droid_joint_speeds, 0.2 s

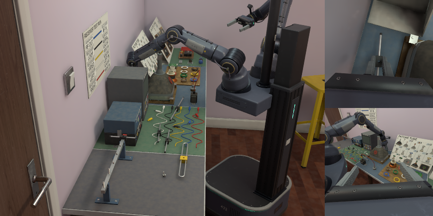R joints 53 13 14 103 46 90 47, 385 -280 358, 24 93 -28, 97 -23 7, 110. L joints 13 66 -24 51 34 50 96, 672 358 52, 31 -28 -91, -66 -75 0, 17. Torso joints 532. Base. Camera -959 1758 958, 63 -64 -45, -71 -70 1

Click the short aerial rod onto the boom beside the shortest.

[0.00, 0.00, 0.00, 0.00, 0.00, 0.00, 0.00, 0.00, -0.17, -0.63, -0.03, 0.70, 0.07, -0.18, 0.11, 1.00, 0.000, 0.000, 0.000, 0.00]
